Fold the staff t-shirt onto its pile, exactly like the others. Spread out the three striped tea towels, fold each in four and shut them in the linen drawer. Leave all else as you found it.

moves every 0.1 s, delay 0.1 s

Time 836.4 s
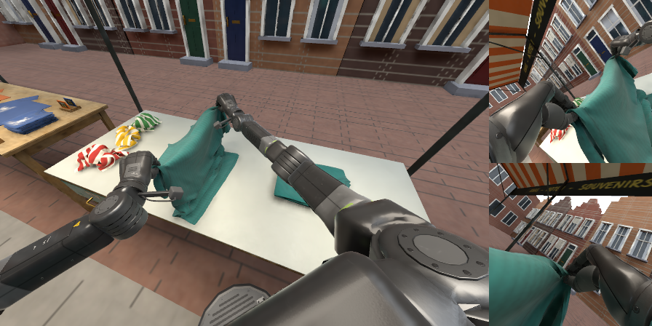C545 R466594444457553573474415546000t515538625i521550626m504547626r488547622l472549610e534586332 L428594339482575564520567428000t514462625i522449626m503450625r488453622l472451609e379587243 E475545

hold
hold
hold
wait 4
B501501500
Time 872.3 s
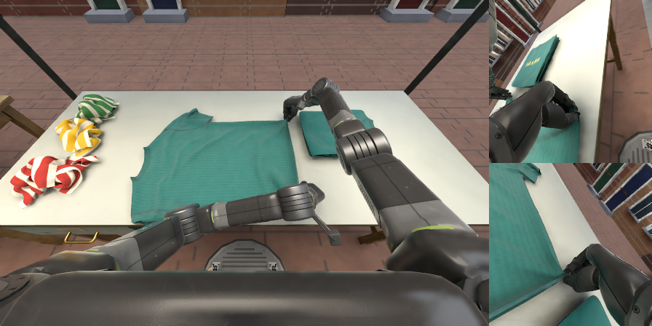C556 R550635405498600503435496576000t515538625i522552626m504548626r487547622l473549609e568579310 L549635295500600500421500438000t515462625i522448626m505449627r488452622l472451609e457618278 E500554

R499505498 L500506498t501511499i499485500m499485500r499477500l498480501e498498503
Lt500521500i498481500m500475501r499476500l501477500
Lt501523500i498483499m501480499r500483500
Lt500513500i499488499m501490498r501492499l502492499
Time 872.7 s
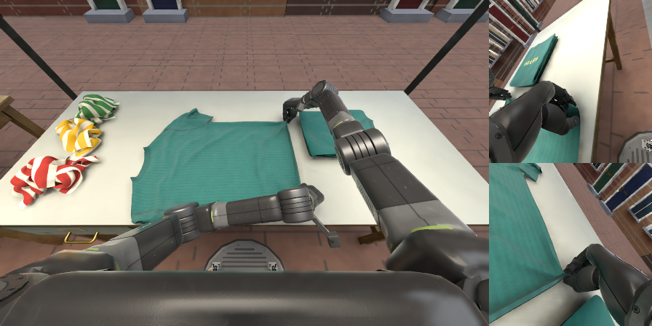C556 R550637404497600502435496576000t515538625i522552626m504548626r487547622l473549609e568579310 L549637295500600500421500438035t515478624i522431626m504426627r487428622l472427610e456618279 E500554

Lt500503500i499495500m500499499l501496499
hold
hold
Lt500499500
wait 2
L495487502t500505500i500495500m500495500r500495500l500495500e497490515
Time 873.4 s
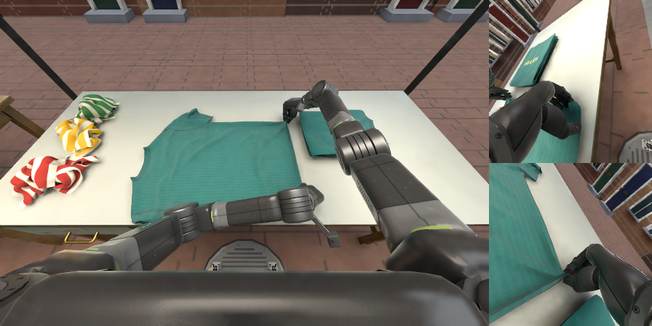C556 R550637404498600502435497576000t515538625i522552626m504548626r487547622l473549609e568579310 L549637295500600500421500438040t515481624i521426626m504425626r488425621l473423609e456618279 E500554

L489474505e493479530
L483464508e487469541
L478463509e482463543
L472470511e475466535
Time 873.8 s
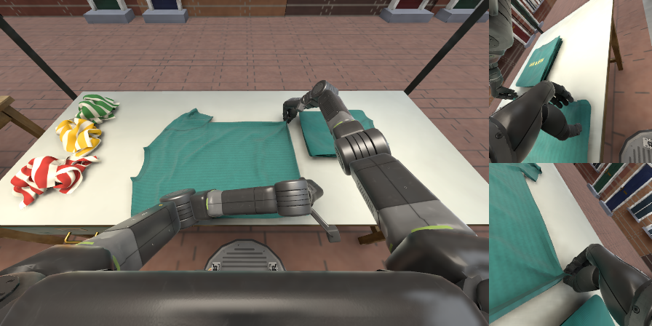C556 R550637404498600502435496576000t515538625i522552626m504548626r487547622l473549609e568579310 L546629297500600501422501438049t515485624i521421626m504421626r488421621l472418609e453610289 E500554

L468480513e470479521
L464486515499501500500
L462488516
L458489518500501500500
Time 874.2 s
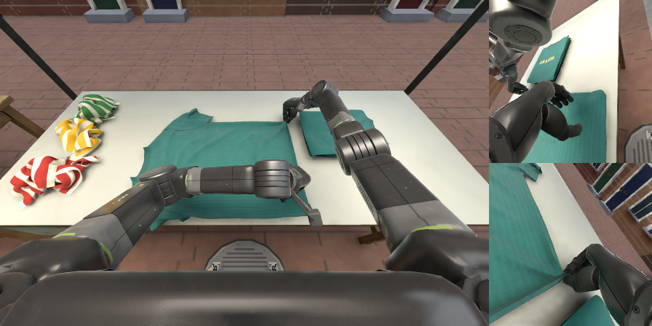C556 R550637404498600502435497576000t515538625i522552626m504548626r487547622l473549609e568579310 L531619303501600500421500439050t515486624i521421626m504420626r488420621l472418609e437600299 E500554

L455490519e457497495
L453491518500501500500e455496491
L451492518
L449493517500501501500
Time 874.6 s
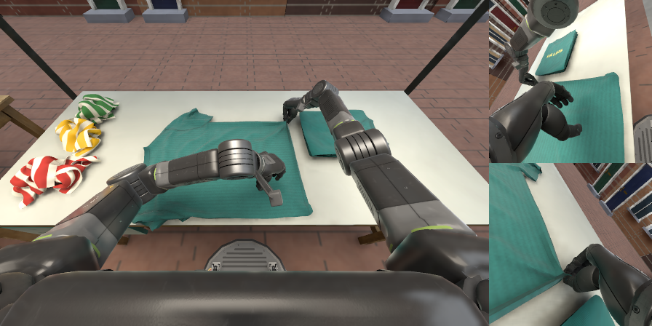C556 R550637404498600502435497576000t515538625i522552626m504548626r487547622l473549609e568579310 L515615310501600500420501439050t515486624i521421626m504420626r488420621l472418609e423599297 E500554

L448494516500501501500
L448495515500501500500
L449496513500501500500
L449497509500501500500
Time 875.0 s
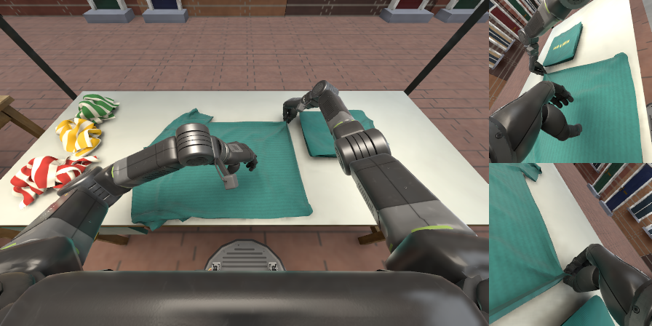C556 R550637404498600502435497576000t515538625i522552626m504548626r487547622l473549609e568579310 L494613317500600500419501441050t515486624i521421626m504420626r488420621l472418609e402594290 E500554

L450497506500502500500
L451498504
L452499502500502501500
L453500499500504501500
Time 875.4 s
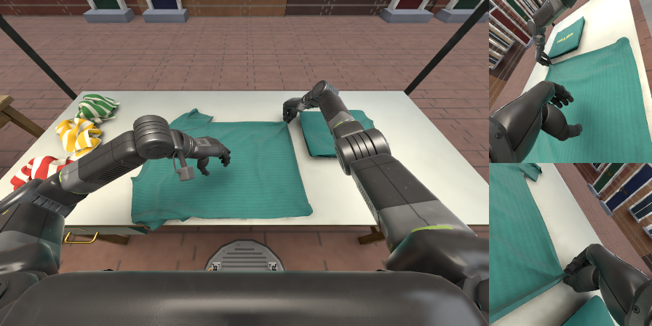C556 R550637404498600502435497576000t515538625i522552626m504548626r487547622l473549609e568579310 L470612321501600500418501443050t515486624i521421626m504420626r488420621l472418609e380584274 E500554

L453499499500505500500
L452499499499504500500
L453499499499504500500
L453500498500504500500
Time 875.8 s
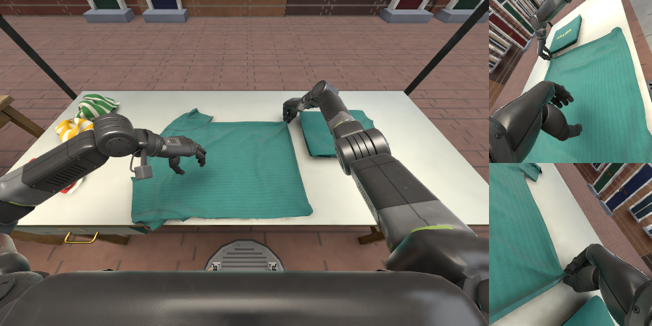C556 R550637404498600502435497576000t515538625i522552626m504548626r487547622l473549609e568579310 L453612320500600500415500447050t515486624i521421626m504420626r488420621l472418609e371576262 E500554

L452500498500504500500
L452500497500505501500
L452500497500505501500
L453501496500505500500
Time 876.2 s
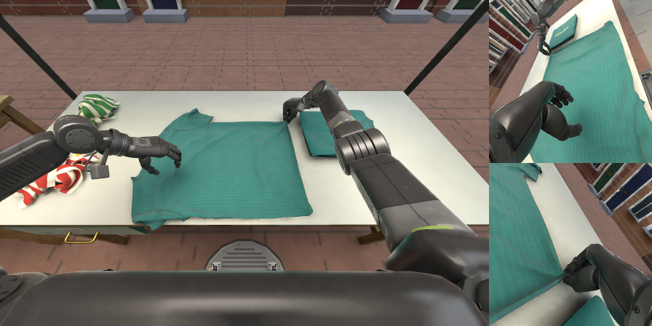C556 R550637404498600502435497576000t515538625i522552626m504548626r487547622l473549609e569579310 L433613320500600500412500453050t515486624i521421626m504420626r488420621l472418609e364564249 E500554

L452501496500504500500
L452501495500504500500
L452501494500505501500
L452502493500505501500
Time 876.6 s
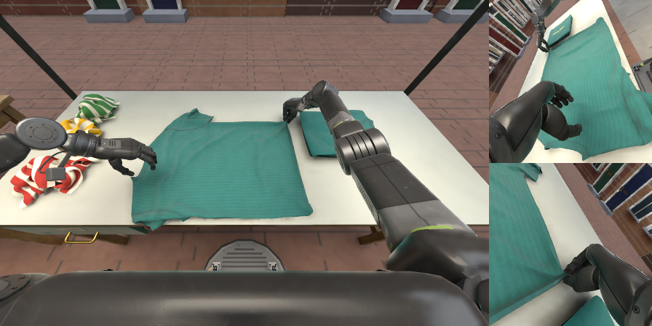C556 R550637404498600502435497576000t515538625i522552626m504548626r487547622l473549609e569579310 L410614318501600500409501459050t515486624i521421626m504420626r488420621l472418609e361551239 E500554

L454502493500504500500
L461502493500504500500
L472501494
Rm501490495 L486500497
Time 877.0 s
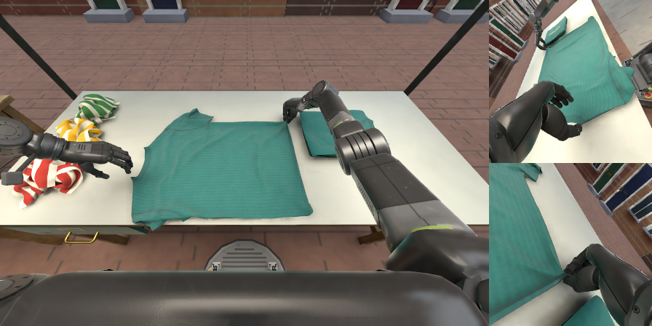C556 R550637404498600502435497576000t515538625i522552626m504548626r487547622l473549609e569579310 L393615316501600500407501464050t515486624i521421626m504420626r488420621l472418609e362547237 E500554

L496499498
hold
hold
hold
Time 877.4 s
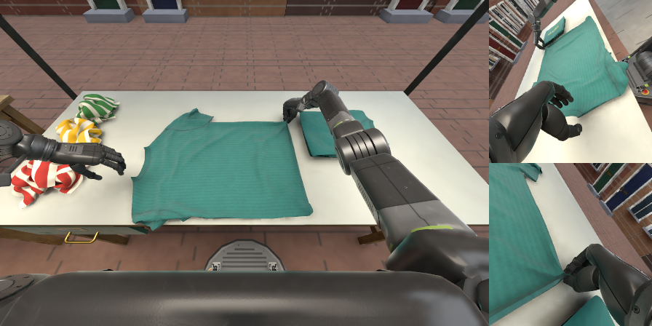C556 R550637404498600502435497576000t515538625i522552626m503548626r487547622l473549609e569579310 L389615315501600500406501465050t515486624i521421626m504420626r488420621l472418609e362546236 E500554

hold
R501499499
L502498500
hold
L502499499
hold
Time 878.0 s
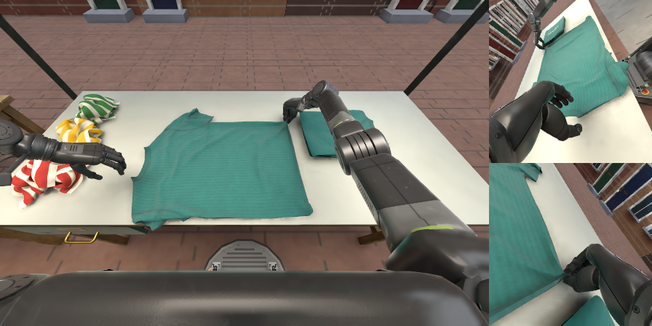C556 R550637404498600502435497576000t515538625i522552626m503548626r487547622l473549609e569579310 L390615315501600500406501465050t515486624i521421626m504420626r488420621l472418609e361546236 E500554

hold
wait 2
R503499497 B501502500
R505499495 B503503500
R507499494 B505505500
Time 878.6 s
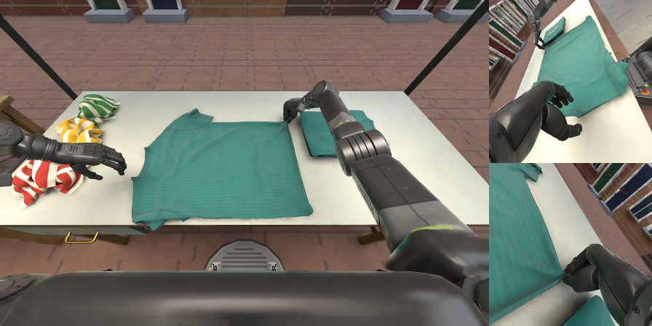C556 R551637404498600503435497576000t515538625i522552626m503548626r487547622l473549609e569580310 L390615315500600500406501465050t515486624i521421626m504420626r488420621l472418609e361546236 E500554

R507499494 B507507500
R509500492 B508508500
R510499490 B509509501
R512499489 B509510501
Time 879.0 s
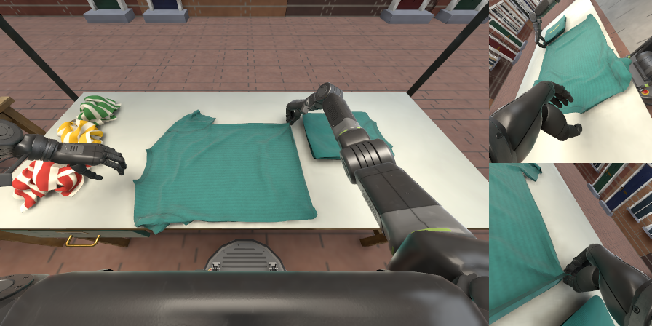C556 R555637400498600503435497576000t515538625i522552626m503548626r487547622l473549609e575586306 L390615315501600500406501465050t515486624i521421626m504420626r488420621l472418609e361546236 E500554

R513499488 B510511500
R513499488 L501498499 B511511500
R513499488 B511511500
R513500489 B510511501
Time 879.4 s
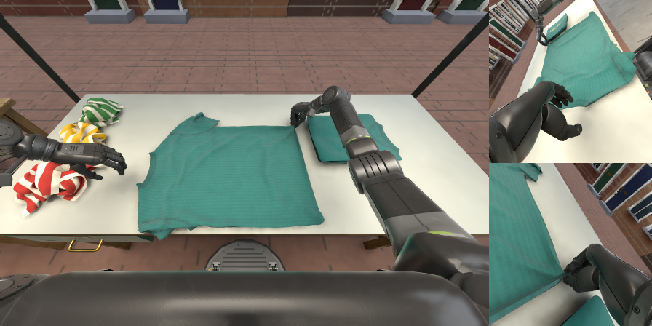C556 R560636396498600503435497576000t515538625i522552626m503548626r487547622l473549609e582590301 L390615315501600500406501465050t515486624i521421626m504420626r488420621l472418609e362546236 E500554

R512499488 B510510501
R511498489 B509509500
R511499490 B508509500
R509500491 B507508500
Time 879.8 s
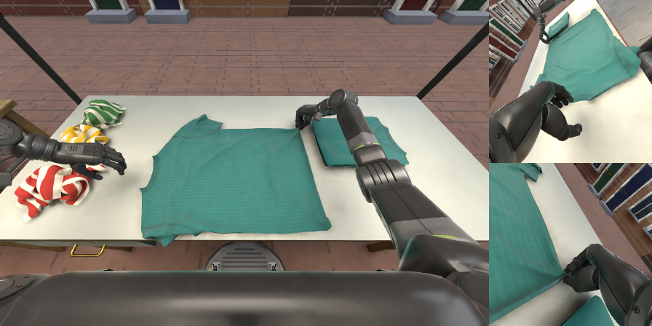C556 R564637392498600503435497576000t515538625i522552626m503548626r487547622l473549609e586593297 L390615315501600500406501465050t515486624i521421626m504420626r488420621l472418609e362546236 E500554

R507499492 B506506500
R506499495 B505504500
R505499497 B503503500
hold
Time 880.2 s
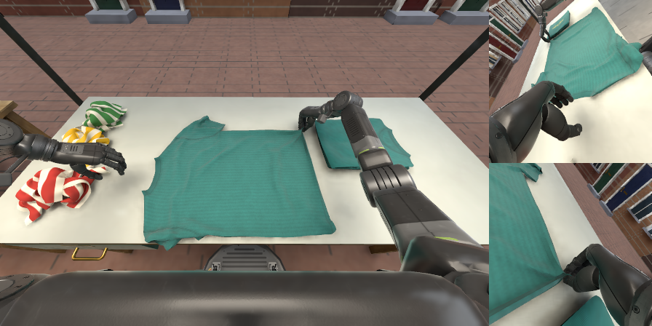C556 R566637390498600502435497576000t515538625i522552626m503548626r487547622l473549609e589594295 L390615315501600500406501465050t515486624i521421626m504420626r488420621l472418609e362546236 E500554

R501499498
hold
hold
hold
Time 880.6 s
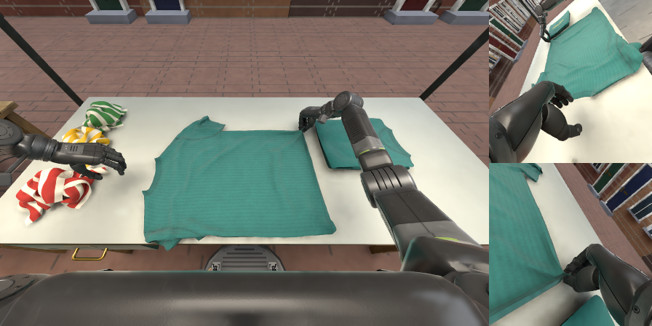C556 R566637390498600502435497576000t515538625i522552626m503548626r487547622l473549609e589594295 L390615315501600500406501465050t515486624i521421626m504420626r488420621l472418609e361546236 E500554

hold
L509496508500496500500
R501499499 L518493518501492499500
L527491527501488499500
L531490533501486499500
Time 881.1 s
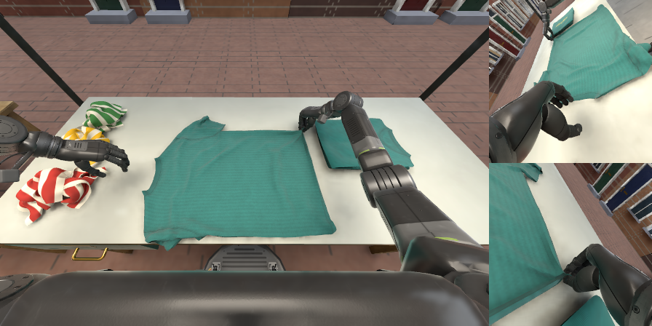C556 R566637390498600503435497576000t515538625i522552626m503548626r487547622l473549609e589594295 L393614319501600501409501460050t515486624i521421626m504420626r488420621l472418609e361549238 E500554

L532491536502484499500
L532492537502484499500
L531494537502484498500
L529495537502484498500
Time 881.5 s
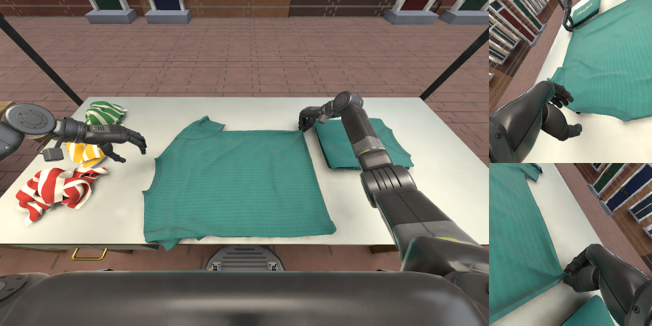C556 R566637389498600502435497576000t515538625i522552626m503548626r487547622l473549609e589594295 L407611336503600503421504439050t515486624i521421626m504420626r488420621l472418609e364564250 E500554

L528497537501484499500
R501499499 L527497537501484499500
L526498538502484499500
L525498538502484499500
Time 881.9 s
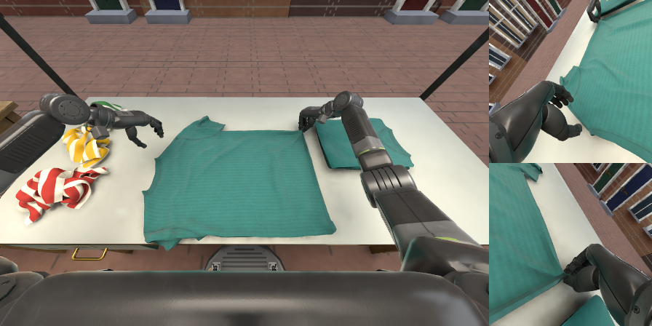C556 R566637389498600502435497576000t515538625i522552626m503548626r487547622l473549609e588594295 L418609352504600505437506422050t515486624i521421626m504420626r488420621l472418609e370574263 E500554

L524500538502485499500
L522501538502486499500
L521503539502487500500
L520506540502488500500e527508533
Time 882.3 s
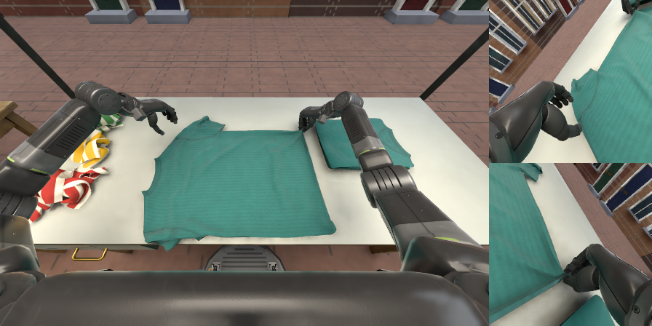C556 R566637389498600502435497576000t515538625i522552626m503548626r487547622l473549609e588595295 L427610367505600507453509412050t515486624i521421626m504420626r488420621l472418609e378579274 E500554

L520510540502488500500
L519513540502488500500
L518515540502488500500
L516517540502488501500
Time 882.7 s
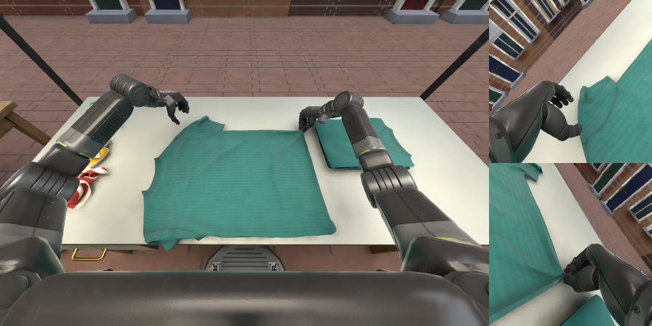C556 R566637389498600502435497576000t515538625i522552626m503548626r487547622l473549609e589595294 L435613384504599510469511406050t515486624i521421626m504420626r488420621l472418609e390582288 E500554

L515519541502488501500
L514520539502489500500
L511517533501491500500
L507513524501493500500
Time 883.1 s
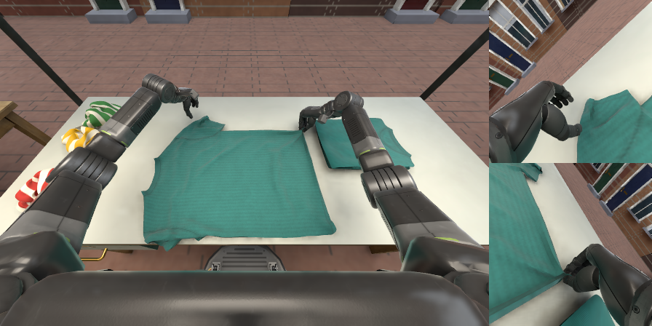C556 R566637389498600502435497576000t515538625i522552626m503548626r487547622l473549609e588595294 L442620401502599513485513402050t515486624i521421626m504420626r488420621l472418609e406584299 E500554

L503507512
hold
hold
hold
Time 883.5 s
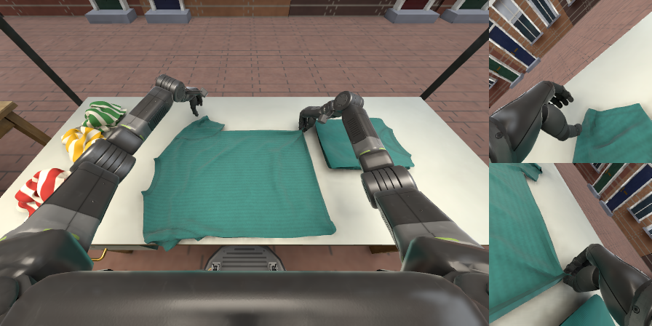C556 R566637389498600502435497576000t515538625i522552626m503548626r487547622l473549609e588595294 L444624408502599513491514401050t515486624i521421626m504420626r488420621l472418609e414583303 E500554

L499500499
L500502499500498500500
L501505499499494500500
L503509498498491500500
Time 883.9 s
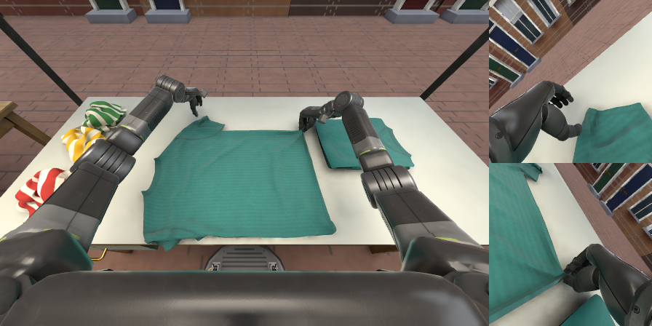C556 R566637389498600502435497576000t515538625i522552626m503548626r487547622l473549609e588595294 L444625408502599514492514401050t515486624i521421626m504420626r488420621l472418609e414583303 E500554

L504513498497488500500
L504515498497486500500
L504515498497485500500
L504515498496485500500
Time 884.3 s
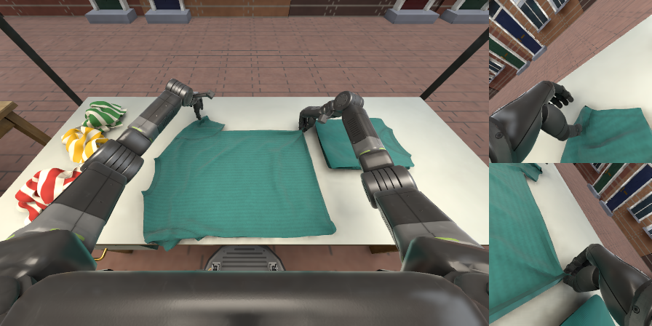C556 R566637389498600502435497576000t515538625i522552626m503548626r487547622l473549609e588595294 L445631408500600509511509401050t515486624i521421626m504420626r488420621l472418609e421585305 E500554

L504515498496485500500
L504513499497487500500
L503510498498490500500
L501505498499494500500
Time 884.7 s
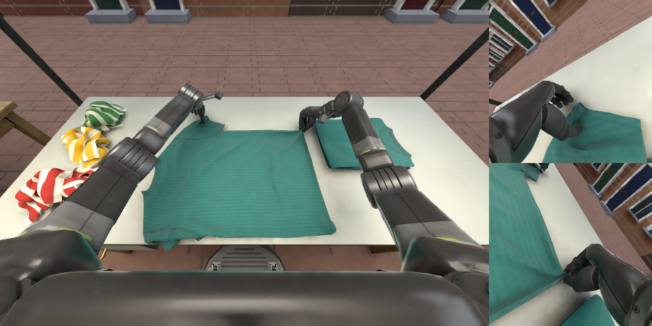C556 R566637389498600502435497576000t515538625i522552626m503548626r487547622l473549609e588595294 L447637407499600504529504404050t515486624i521421626m504420626r488420621l472418609e428585307 E500554

hold
hold
hold
L500500499
Lt500494500i500505500m500506500r500505500l500506500
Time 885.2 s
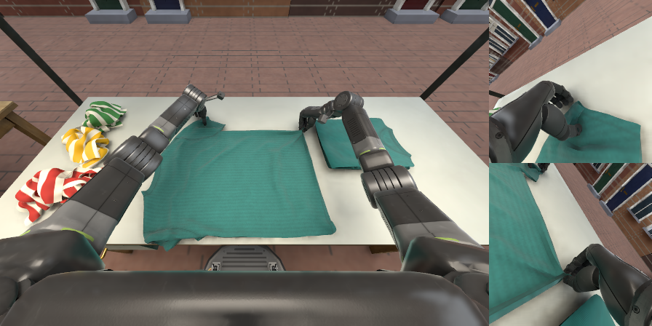C556 R566637389498600502435497576000t515538625i522552626m503548626r487547622l473549609e588595294 L447638407499600503534503406050t515486624i521421626m504420626r488420621l472418609e430584307 E500554

hold
Lt500494500i500506500m500506500r500505500l500506500
Lt500495500i500506500m500506500r500504500l500506500
Li500506500m500506500r500504500l500506500
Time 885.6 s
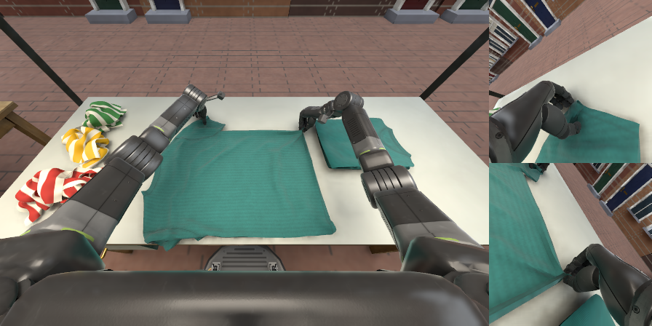C556 R566637389498600502435497576000t515538625i522552626m503548626r487547622l473549609e588595294 L447638407499600503534503406040t515481624i521426626m504426626r488425621l472424609e430584307 E500554

Lt500496500i500506500m500506500r500504500l500505500
Lt500496500i500506500m500506500r500504500l500505500
Lt500495500i500506500m500506500r500504500l500505500
Lt501495500i500506500m500506500r500504500l500505500
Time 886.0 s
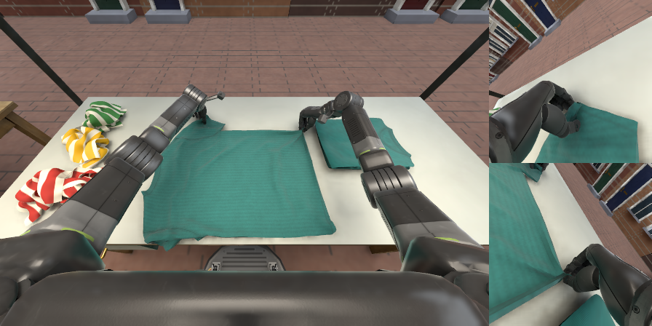C556 R566637389498600502435497576000t515538625i522552626m503548626r487547622l473549609e588595294 L447638407499600503534503406029t514477624i521433626m504434626r488430621l472431609e430584307 E500554

Lt501495500i500506500m500506500r500504500l500505500
Lt500495500i500507500m500506500r500504500l500505500
Lt500495500i500507500m500506500r500504500l500505500
Lt500494499i500507499m500506499r500504500l500505500
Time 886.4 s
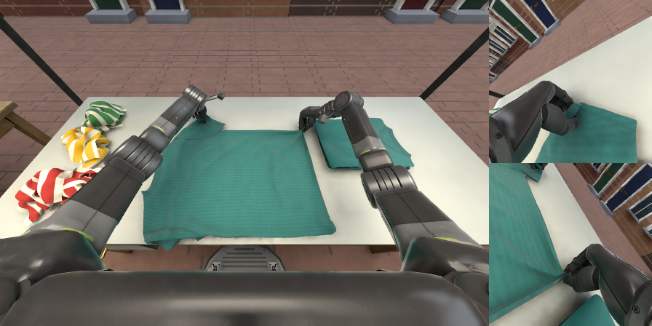C556 R566637389498600502435497576000t515538625i522552626m503548626r487547622l473549609e588595294 L447638407499600503534503406016t515472625i521441626m504441626r488435621l472438609e430584307 E500554

Lt500494500i500507499m500507499r500504500l500505500
Lt500494500i500506499m500506499r500504500l501505500
Lt500495500i500505499m500505500r500504500l501505500
Lt500493500i500505499m500505500r500504500l500505500
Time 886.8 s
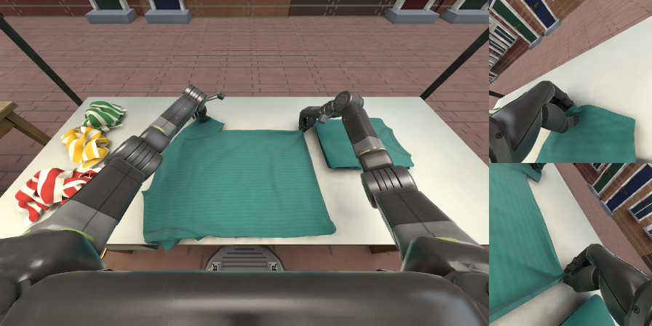C556 R566637389498600502435497576000t515538625i522552626m503548626r487547622l473549609e588595294 L447638407499600503534503406003t515467625i521449626m504450625r488441621l472445609e430584307 E500554

Lt500495499i500503499m500502500r500505500l500505500
Lt502484495i499508497m500504498r500509500l500504500
Lt503472489i498515494m501508496r500509500
Lt504464484i498520491m501511494
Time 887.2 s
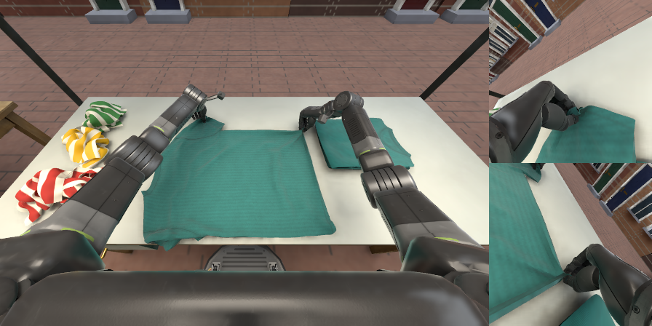C556 R566637389498600502435497576000t515538625i522552626m503548626r487547622l473549609e588595294 L447638407499600503534503406001t515466625i521449626m504451626r488447622l472450609e430584307 E500554

hold
hold
hold
hold
L498496500502502500500
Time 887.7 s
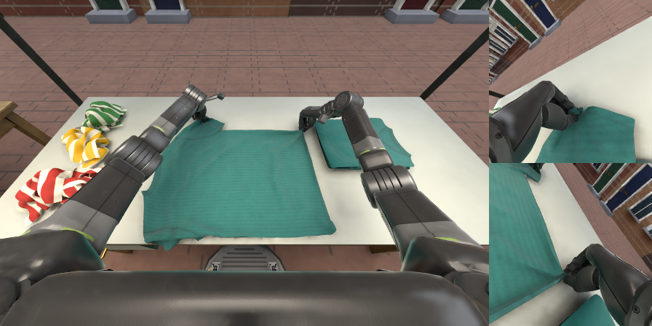C556 R566637389498600502435497576000t515538625i522552626m503548626r487547622l473549609e588595294 L447638407499600503534503406000t515465625i520449626m502452626r488453621l472451609e430584307 E500554

L496492502503504501500
L494487504505505501500
L495483505506507501500
L494482505506508501500e487495499
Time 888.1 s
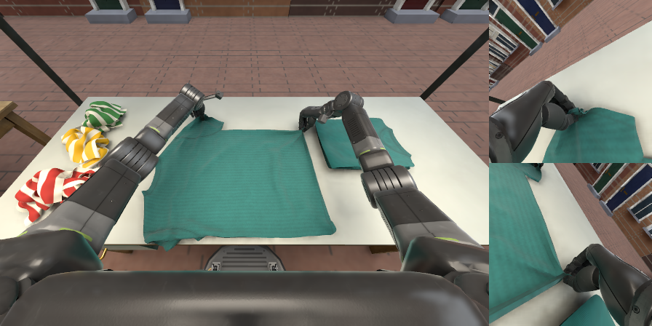C556 R566637389498600502435497576000t515538625i522552626m503548626r487547622l473549609e588595294 L446634409498600509527509404000t515464625i520449626m502452626r488453621l472451609e426585306 E500554

L494482506506508501500e488494499
L495485505505506501500e491496499
L497490502504504501500
L498494501
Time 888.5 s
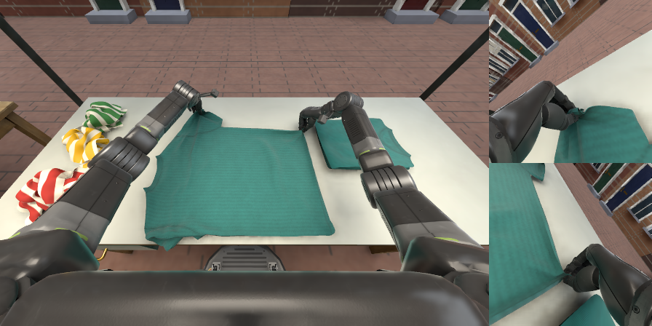C556 R566637389498600502435497576000t515538625i522552626m503548626r487547622l473549609e588595294 L444629412497599516518517403000t515464625i520449626m502452626r488453621l472451609e421584306 E500554

L499497500501501500500
hold
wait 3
L498499498
hold
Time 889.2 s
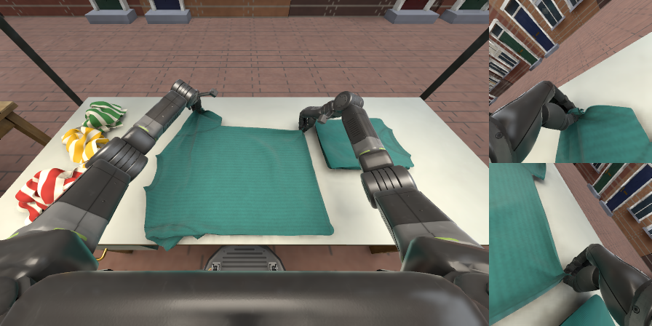C556 R566637389498600502435497576000t515538625i522552626m503548626r487547622l473549609e588595294 L444628412497598517518517403000t515464625i520449626m502452626r488453621l472451609e421584305 E500554

hold
L499499499
hold
hold
R500496497501500500500 L500492495501501500500
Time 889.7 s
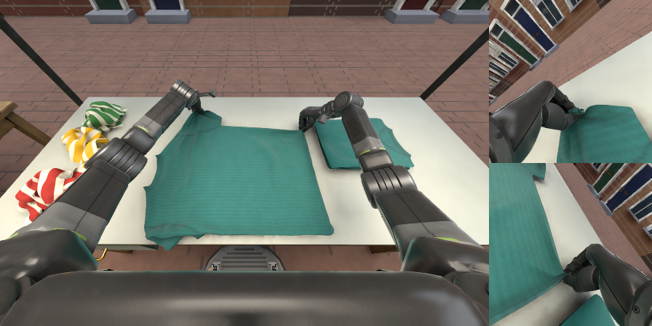C556 R566637389498600502435497576000t515538625i522552626m503548626r487547622l473549609e588595294 L443628412497598517518517403000t515464625i520449626m502452626r488453621l472451609e420584305 E500554

R500492495502501500500 L500484491
R500489493504502500500 L499477487502502500500
R499487492505502501500 L499474483503502500500
R500488490505501501500 L499475481503502500500
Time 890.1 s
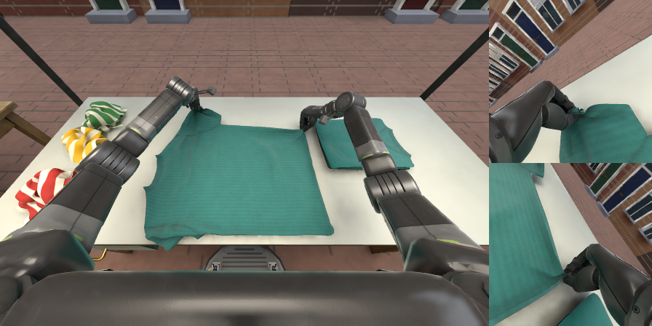C556 R566633387497600507437492577000t515538625i522552626m503548626r487547622l473549609e592597290 L443620407497598520515520403000t515464625i520449626m502452626r488453621l472451609e413585302 E500554

R500488490504501501500 L500477480502502500500
R500489490504502500500 L500478479502502500500
R500489489505502500500 L499478478503502500500
R500490488505502501500 L499479476503502500500e479498489
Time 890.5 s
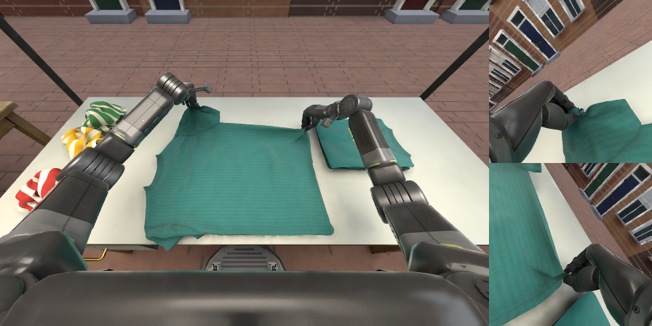C556 R566629384497599513439488578000t515538625i522552626m503548626r487547622l473549609e595599286 L443612400498597524513524404000t515464625i520449626m502452626r488453621l472451609e407585299 E500554

R501490487504501501500 L500480474503503500500
R500491487504501501500 L500483472502503500500
R500492487504502500500 L499486472502502500500
R500493486505502500500 L500489471502502500500
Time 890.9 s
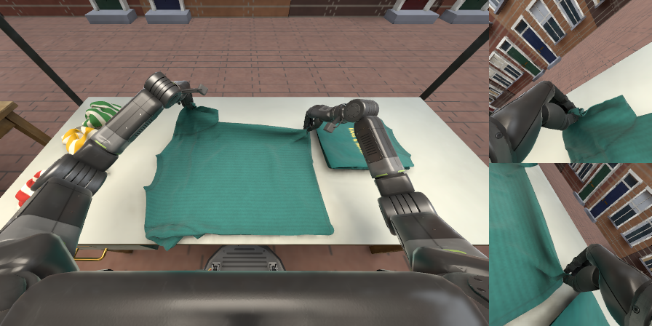C556 R567626379496598520440482578000t515538625i522552626m503548626r487547622l473549609e599602280 L443605390498596528510528404000t515464625i520449626m502452626r488453621l472451609e398585294 E500554

R500493486505502501500 L500491471503502500500
R501494485504501501500 L500493470503502500500
R500495485504501500500 L499493469502502500500
R500497485505502500500 L499495469502503500500
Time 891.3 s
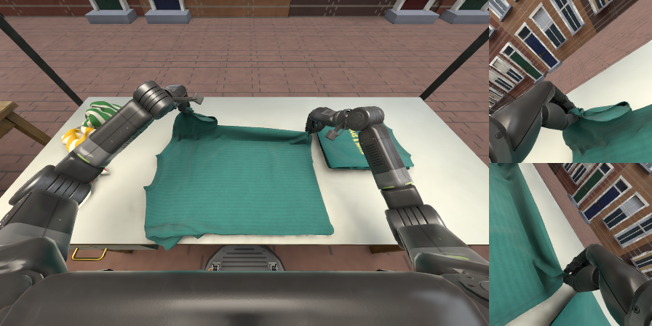C556 R567623374496596526442477578000t515539625i522552626m503548626r487547622l473549609e602605273 L443601378499595532507532406000t515464625i520449626m502452626r488453621l472451609e391586287 E500554

R500498485505502501500 L499498469502503500500e483498481
R500499485504501501500 L500501469503502500500e484498481
R501500485504501500500 L500504469503502500500
R501502485504502500500 L500508469502502500500
